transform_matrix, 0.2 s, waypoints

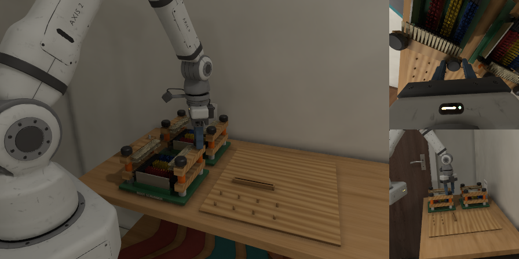R 537 50 127, 1 0 -100, 64 77 1, 40. Camera -41 -498 491, 66 65 -38, 69 -72 -2
matrix: -0.766 0.642 0.008 0.537 0.642 0.766 0.001 0.050 -0.006 0.006 -1.000 0.127; gripper: 0.040

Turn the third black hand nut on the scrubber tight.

matrix: -0.966 0.258 0.007 0.537 0.258 0.966 0.004 0.049 -0.006 0.006 -1.000 0.127; gripper: 0.000
